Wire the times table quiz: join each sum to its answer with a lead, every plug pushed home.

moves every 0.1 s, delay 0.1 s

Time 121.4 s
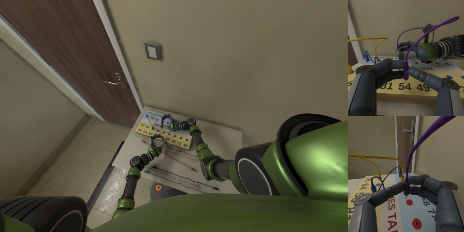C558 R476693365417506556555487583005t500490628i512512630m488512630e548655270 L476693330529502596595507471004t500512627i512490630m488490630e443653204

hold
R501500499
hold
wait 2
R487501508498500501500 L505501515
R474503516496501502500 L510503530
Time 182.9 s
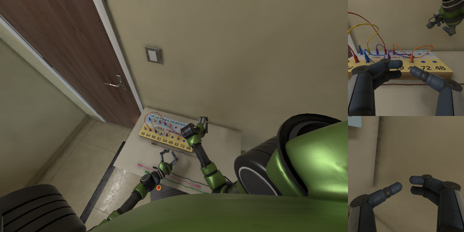C558 R559680351556530577467423554014t500484629i512515630m488515631e557655239 L494701305529504596595511471014t500516629i512485630m488485631e420648200

R500499500
hold
hold
R500497499 L500497499
R500491499e500491501 L500491499e500491500
R500483500e500483500 L500483499e501483500
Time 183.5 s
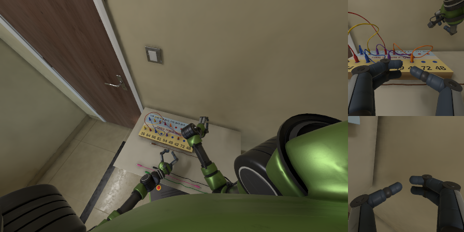C558 R560680350557530577467423554014t500484629i512515630m488515631e558655239 L494701305529504596595511471014t500516629i512485630m488485631e420648199

R500474500e500475501 L500474500e500475500
R500468500e500473501 L500468500e499472498
R501467499e500473501 L500466500e499471497
R501468499e500473500 L500468499e499472498
R500472499e500473500 L500472499e500473500
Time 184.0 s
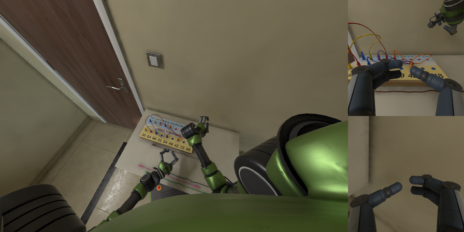C558 R560678350557530577467423554014t500484629i512515630m488515631e558655239 L494700305529504596595511471014t500516629i512485630m488485631e420648199

R500473499e500473500 L500474499e501473501
R500474500e500472501 L500474500e501473501
R500472500e500472501 L501472500e501472500
R500472500e500472501 L501472500e500472500
R500472499e500472500 L501472499e500472500
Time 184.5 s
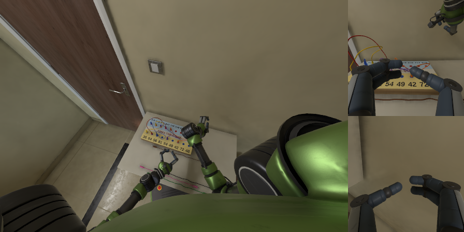C558 R560678350557530577467423554014t500484629i512515630m488515631e558654239 L494700305529504596595511471014t500516629i512485630m488485631e420647199

R500472499e500472500 L500472499e500472500
R500472499e500472500 L500472499e500472500
R500474499e500472500 L500474499e501472500
R501478500e500472500 L500478500e503474503
R501486500e500480500 L500486500e503481503
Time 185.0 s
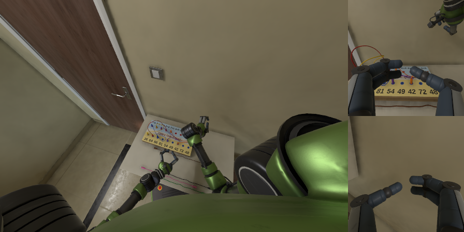C558 R560678350557530577467423554014t500484629i512515630m488515631e558655239 L494700305529504596595511471014t500516629i512485630m488485631e420648199

hold
R500498499
hold
hold
hold
R503499498499500500500t500499500i500501500 L500499499t500501500i500499500
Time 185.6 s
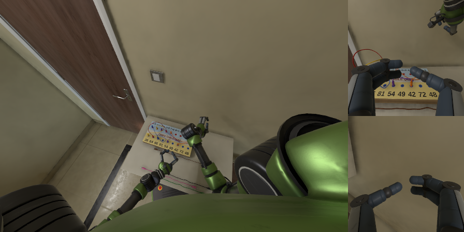C558 R560680350557530577467423554014t500484629i512515630m488515631e558655239 L494702305529504596595511471014t500516629i512485630m488485631e421648199

R516502495496502499500t500498500i500502500m500501500 L497499497502502502500i500498500m500499499
R533506490491503499500 L494501495504505504500
R549513482487505498500 L489506491504507507500m500499500
R559520474483506499500 L486512488502509510500
R562526466482506500500 L483518485499509512500
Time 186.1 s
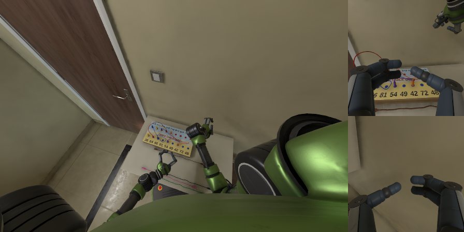C558 R573683346560538570468431565017t500482629i512517630m488516631e556654235 L492703303535502594592518465016t500517629i512483630m488484630e425647195

R562530461481507501500 L481522484497509514500
R559534460481507503500 L479525483493509515500
R556537460481507504500 L478527482490509517500
R552540459481507506500 L477529482487509518500
R548541456482507508500 L477530483485509519500
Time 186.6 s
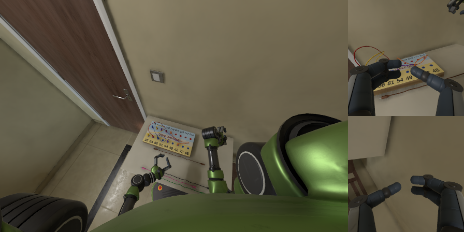C558 R594696332563555554476447582017t500482629i512517630m488516631e550653230 L484712297544516588583531453016t500517629i512483630m488484631e437646188

R544542452482508510500 L478530484484510520500
R539542449483508511500 L479529484483511520500
R534542445484508512500 L480527485483512521500
R528542442486508513500 L481525487484513521500
R522542439487508515500 L483524489484515521500
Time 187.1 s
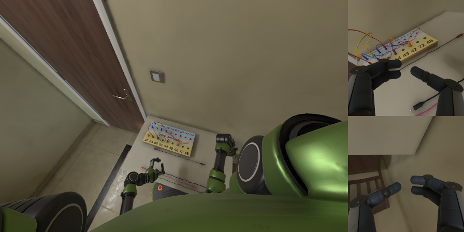C558 R611714311558575533491466594017t500482629i512517630m488516631e541653232 L476724290548546575564540434016t500517629i512483630m488484631e449646188

R515541437489508515500 L484522490485516521500
R500533433491507515500 L485521491486517521500
R483524429493506513500 L487520492487517522500
R467515427494506513500 L488519492487518522500
R456509428495506512500 L489518493487518522500
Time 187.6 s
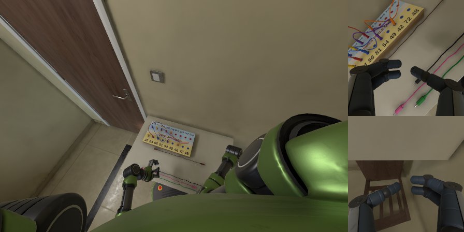C558 R610729281542589516507479598017t500482629i512517630m488516631e528651232 L469735286543575550532539414016t500517629i512483630m488484631e445649195

R449507432496506513500 L490518493488519522500
R446510436497506514500 L491518494489519523500
R444517444498507516500 L493517495490519523500
R443524452500507517500 L494517496490519524500
R441530461501508518500 L496516496491519524500
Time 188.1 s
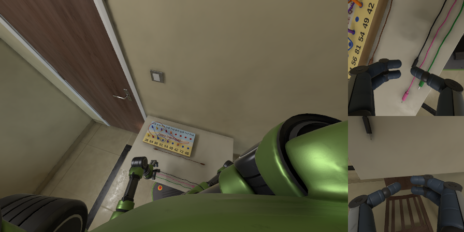C558 R589734256524596510519485597017t500482629i512517630m488516631e508643233 L466742283527592528496530405016t500517629i512483630m488484631e439653206

R441534469502508518500 L497516497492519524500
R449537479503507516500 L498516497492516520500
R459536486503506512500 L498516498493512516500
R475526493 L499511498495507510500
R488514497501502504500 L500506499
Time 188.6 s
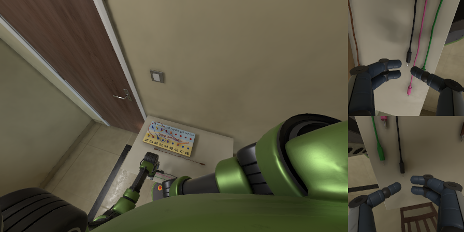C558 R570747248506599513530486594017t500482629i512517630m488516631e501641245 L464749281507599515471516406016t500517629i512483630m488484631e437655215

hold
hold
R500500499
hold
R499504502498500501500 L503503500497500501500
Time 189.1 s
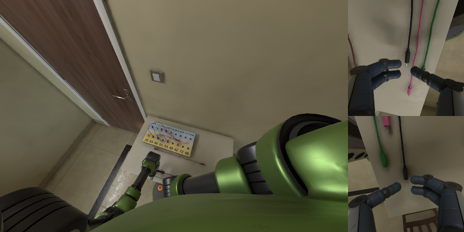C558 R568749247504599513531486594017t500482629i512517630m488516631e501642248 L464750281504599514469514406016t500517629i512483630m488484631e438655218

R496511505494499502500 L508510500493500502500
R493517507490499503500 L512516501489499503500
R493520506489499503500 L513519501489499503500
R495519504491499503500 L510518501492499503500
R497517502 L506516500495500502500
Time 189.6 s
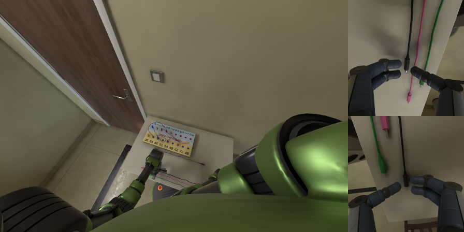C558 R566754249501600503531497595017t500482629i512517630m488516631e509644235 L467755281501600503470503405016t500517629i512483630m488484631e441656226

R498514501498500501500 L503514500
R499510500 L500511500499500500500
R499507500 L500508500
R500504499
Lt500501501
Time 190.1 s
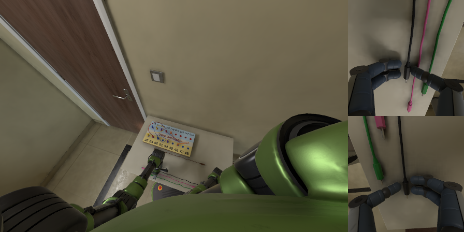C558 R565759249500600500531500595017t500483629i512517630m488516631e516647232 L468759281500600500470500405016t500517628i512483630m488484631e444656232

hold
hold
Rt500502501i500497500m500497500 Lt500499502i500503500m500503500
R501501501500500500500t500503501i500495500m500495500 Lt500497501i500505500m500505500
Rt500504501m500495500 Lt500496501m500505500
Rt500504501i500495500m500495500 Lt500496501i500505500m500505500
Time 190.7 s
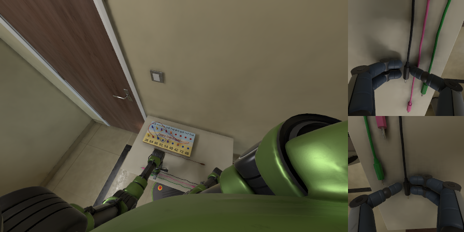C558 R565759249500600500531500595012t500485629i512514630m488514631e515647232 L468759281500600500470500405012t500515629i512486630m488486631e444656233

Rt500504501i500495500m500495500 Lt500499501i500505500m500502500
Rt500498501i500495500m500500499 Lt500502501i500505500m500499500
R501502501t500502499i500499499m500498498 Lt500498499i500501498m500503498
Rt500506496i500497497m500495496 Lt500494497i500503497m500506497
R500501500t500510494i500495496m500492496 Lt500490495i500505496m500508496
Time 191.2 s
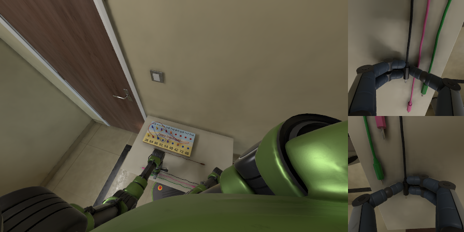C558 R565759250500600500531500595007t500487629i512510631m488511631e516647232 L468759281500600500470500405007t500514628i512490631m488488631e444656233

R500498500t500508496m500493497 L500498500
R499494500m500493497 L501494500
R498488501i500494497 L502488499t500493496i500506497
R496483501 L504483498
R496485500 L504485498
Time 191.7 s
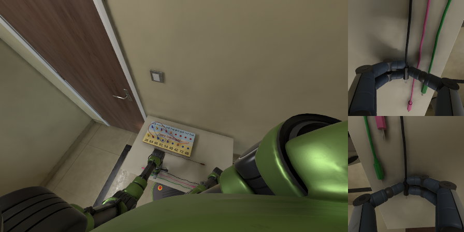C558 R565758249500600500531500595004t500489628i512510630m488511630e515646231 L468758281500600500470500405004t500511627i512490630m488489630e443656231

hold
R499496500 L501496499
hold
hold
hold
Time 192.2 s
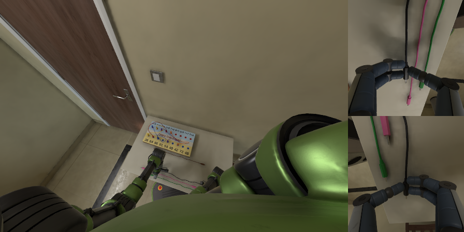C558 R564754250500600500531500595004t500489628i512510630m488511630e514645228 L469754281500600500470500405004t500511627i512490630m488489630e442656230

R500491507503501503500 L500492501503496495500
R499482516507502506500 L500485503507492490500
R495475529512503511500 L499478505509486484500
R490475539516504516500 L498477508510482480500
R486476548518504519500 L498477510511478477500
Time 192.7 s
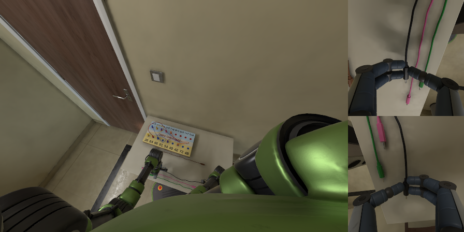C558 R563750254495600506533496594004t500489628i512510630m488511630e512645229 L469751282508600506477507403004t500511627i512490630m488489630e440656224

R484478553518504521500 L499477513511477476500
R481479555517503521500 L500477515512476476500
R480480557517503521500 L500477517512477476500
R479480559516502522500 L500477518513477476500
R481481561515502522500 L500476519514477477500
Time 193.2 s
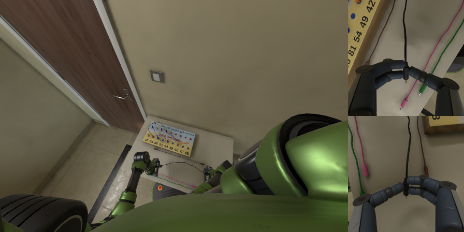C558 R555740278468589531541483590004t500489628i512510630m488511630e520648230 L470741288537588529516525404004t500511627i512490630m488489630e442654208

R482481564513501522500 L501476521515477477500
R482482564512501521500 L501475523515478478500
R476478560512500521500 L502476524516479478500
R468475553511500521500 L502475526516480479500
R462472548511500522500 L502475527517480479500
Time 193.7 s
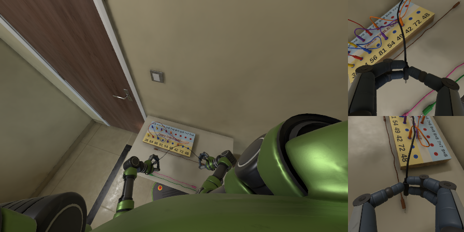C558 R548733301447572545547480586004t500489628i512510630m488511630e532652234 L470731297548568555550531419004t500511627i512490630m488489630e447652203

R459471545510500523500 L501473529518481479500
R461470548510499523500 L501473531518481479500
R463471551510499523500 L502472533518482480500
R466472554509498523500 L503472535518482480500
R467472555509498523500 L503471536518483480500
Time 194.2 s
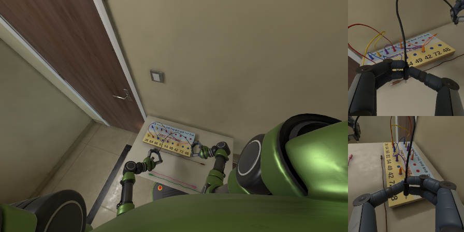C558 R531719323428543554552483584004t500489628i512510630m488511630e544655241 L471719311544535583579528446004t500511627i512490630m488489630e449652202

R467472555508498523500 L503471537517482480500
R467472553507498523500 L503472536516482480500
R470475547506498521500 L502477531512483482500
R476479538505498518500 L502482524509486486500
R484486524 L501489514505490491500
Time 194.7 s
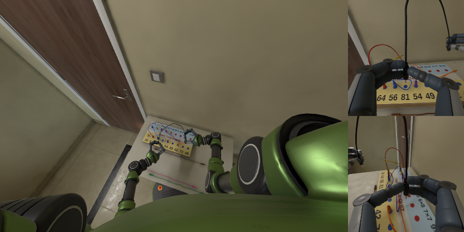C558 R518708344417514554553491584004t500489628i512510630m488511630e552656258 L472707326528506596595513472004t500511627i512490630m488489630e444653206

R492492512502499506500
L500497501501498498500
hold
hold
L500500499
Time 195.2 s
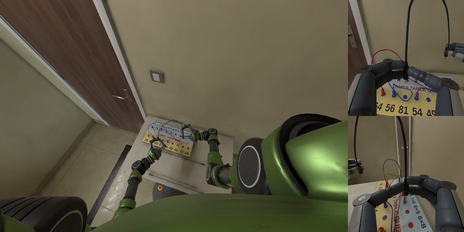C558 R515705348416506553553493585004t500489628i512510630m488511630e553656262 L472705328521501598597508479004t500511627i512490630m488489630e442653207

hold
R500502499 L500501499
R500506499e500507499 L500506499e500507500
R500514499e500515499 L500514499e500515500
R500522499e500523499 L500523499e500523500
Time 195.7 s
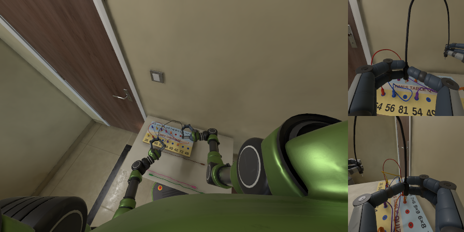C558 R515706348416506553553493585004t500489628i512510630m488511630e553656262 L472705328522501598597508478004t500511627i512490630m488489630e443653207

R500530499e500527501 L500530499e500527502
R500533499e501528503 L500533499e500529503
R500532499e500528502 L500532499e500529502
R500531499e500528501 L500531499e500529501
R500528499e500529499 L500528499e500529500
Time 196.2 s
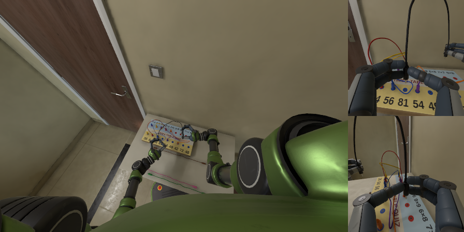C558 R515707349416506553553493585004t500489628i512510630m488511630e553656263 L472707328522501598597508478004t500511627i512490630m488489630e443654208

R500528499e500529499 L500528498e500529500
R500527499e500529499 L500527498e500529499
R500528499e500529499 L500528498e500528500
R500528499e500529499 L500527499e500528500
R500526499e499529498 L500526499e500528499
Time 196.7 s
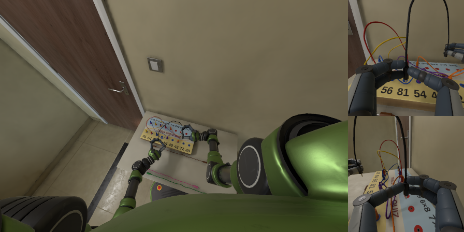C558 R515707349416506553553493585004t500489628i512510630m488511630e553657263 L472707328522501598597508478004t500511627i512490630m488489630e443655208

R500520499e499528495 L500520499e500527496
R500512499 L500513499
L500505499
hold
hold
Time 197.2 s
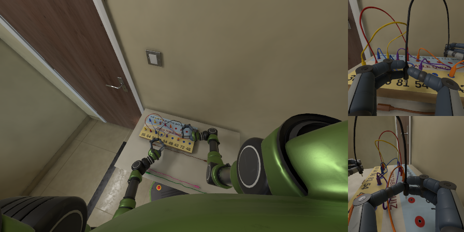C558 R515705349416506553553493585004t500489628i512510630m488511630e553656262 L472705328522501598597508478004t500511627i512490630m488489630e442653207

hold
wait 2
R486502508 L503502516
R473504516 L506504531
R465507522 L508506542
R466509522 L507508540
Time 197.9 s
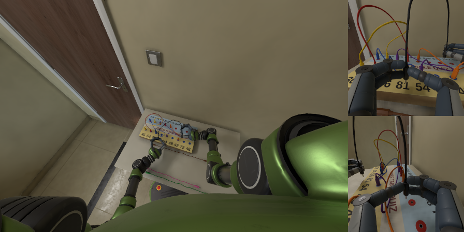C558 R510706352416506553553493585004t500489628i512510630m488511630e553655267 L473706334522501598597508478004t500511627i512490630m488489630e442655215

R476509516501501499500 L505507529
R485506509 L503505517
R493503502
R497501500500500500500
R499500499
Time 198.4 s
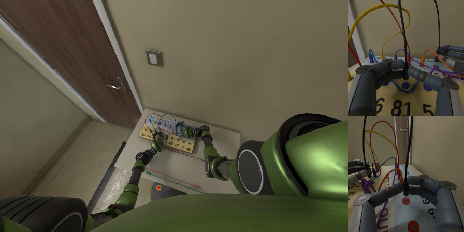C558 R503709357416506554553492584004t500489628i512510630m488511630e552655271 L475708343522501598597508478004t500511627i512490630m488489630e442656222

L500501500
hold
hold
L500499499
R500500498 L500500499
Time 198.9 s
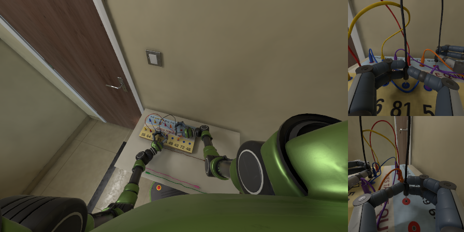C558 R502709357416506554553492584004t500489628i512510630m488511630e552655271 L475709344522501598597508478004t500511627i512490630m488489630e442656223

R501501498 L500502499
R501503498 L500505499
R501505499 L500506499
R501506499500500499500 L500506499
R501507499499500498500 L500506499499500500500
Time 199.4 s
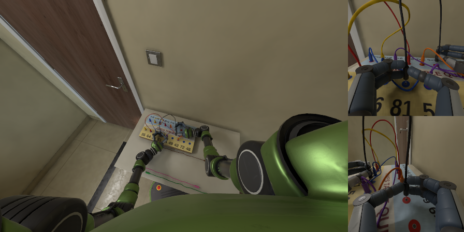C558 R503710357416506554553492584004t500489628i512510630m488511630e552654272 L475710344522501598597508478004t500511627i512490630m488489630e442656224

R501506498498500496500 L500506499
R502507497497501494500 L500507499498500500500
R502507497497501495500 L500507498
hold
hold
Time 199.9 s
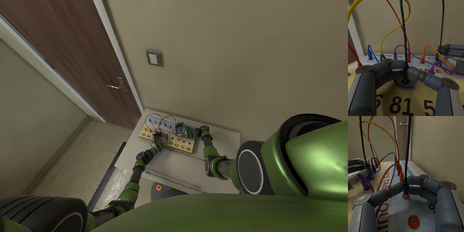C558 R503712357416512554553492584004t500489628i512510630m488510630e552655272 L476712344522502598597508478004t500511627i512490630m488489630e442656226

R500502499499500499500
hold
hold
hold
hold
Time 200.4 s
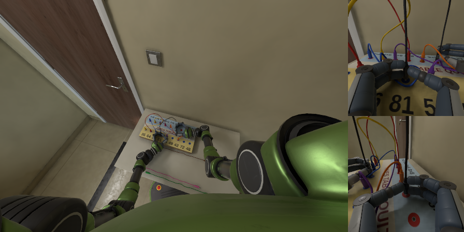C558 R503713357417514553553492584004t500489628i512510630m488510630e552655271 L475712344522503598597508478004t500511627i512490630m488489630e442656226

R500505498502500500500t500509494i500492496m500492495 L500505498500500502500t500491495i500508496m500509495
R500508498503499499500t500514490i500488493m500487492 L500508498500500503500t500486491i500512494m500513493
R500510498503499498500t500515490 L500511498500500504500t500486490i500512493m500514492
R500512498502499498500 L500513498t500486490
R499514498i500487493 L500514498499500503500i500513493
